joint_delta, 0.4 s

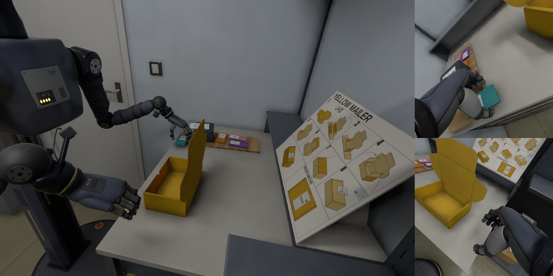R joints 17 54 -20 125 59 -69 33, 461 -201 170, -9 33 -94, 97 26 0, 59, tips 15 10 124, 21 84 125, 4 84 125, -13 85 121, -28 87 109. L joints -12 18 24 119 28 -75 -7, 421 395 46, 4 0 -100, -100 -7 -4, 64, tips 15 -8 124, 21 -86 126, 4 -86 125, -13 -87 122, -28 -89 109. Torso joints 778. Base. Camera 746 -518 564, -16 87 -47, 98 21 4

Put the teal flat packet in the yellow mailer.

R500500500500500500500499t500500500i500500500m500500500r500500500 L499498490468498524486501t500500500i500500500m500501500r500501500l500500500 B500500500
